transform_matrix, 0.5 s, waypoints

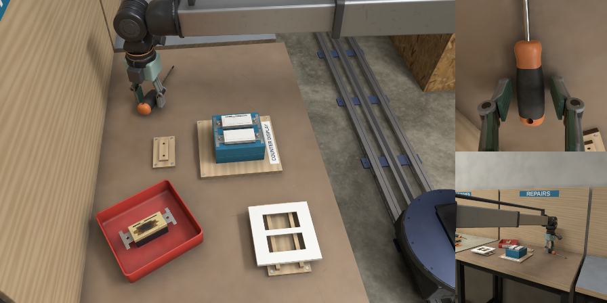R 1063 -177 19, 0 0 -100, -92 40 0, 47. Base. Camera 944 572 700, -7 -63 -77, -99 11 0
matrix: -0.400 -0.916 0.001 1.063 -0.916 0.400 0.002 -0.177 -0.002 0.000 -1.000 0.019; gripper: 0.047
base: 0.000 0.000 0.000

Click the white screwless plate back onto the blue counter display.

matrix: -0.396 -0.918 0.005 1.063 -0.918 0.396 0.001 -0.177 -0.003 -0.004 -1.000 0.039; gripper: 0.052
